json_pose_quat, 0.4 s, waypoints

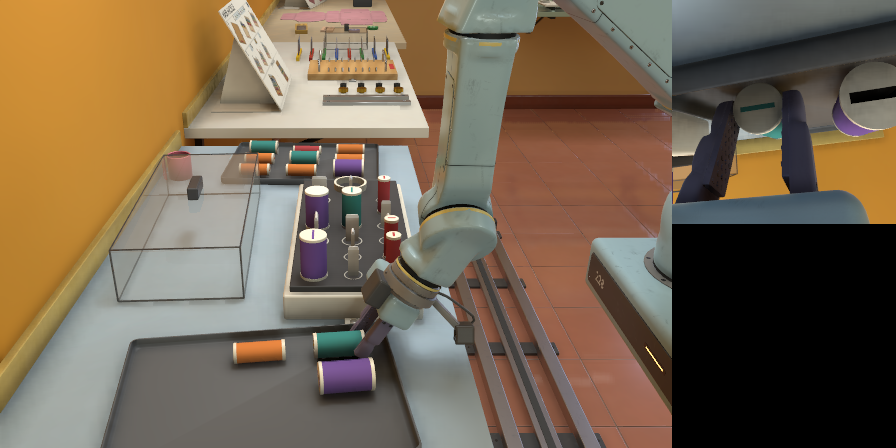R 521 88 26, 54 7 -84, -13 99 0, 30. Base. Camera 547 761 514, 1 -90 -43, -100 -1 0
{"arm": {"position": [0.521, 0.088, 0.026], "rotation": [0.285, -0.063, 0.956, 0.016], "gripper": 0.030}, "base": [0.000, 0.000, 0.000]}

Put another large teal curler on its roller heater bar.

{"arm": {"position": [0.523, 0.084, 0.062], "rotation": [0.264, -0.037, 0.964, 0.010], "gripper": 0.021}}
